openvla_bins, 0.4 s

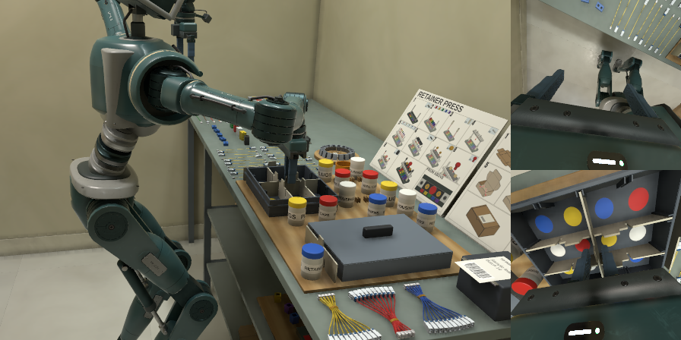R 96 21 1429, -4 94 34, -26 -34 91, 21. L -236 -375 1726, -4 94 34, 41 32 -85, 110. Base. Camera 566, 4 -94 -34

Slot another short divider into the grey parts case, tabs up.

121 89 140 128 128 128 49 128 128 128 128 128 128 255 128 128 128
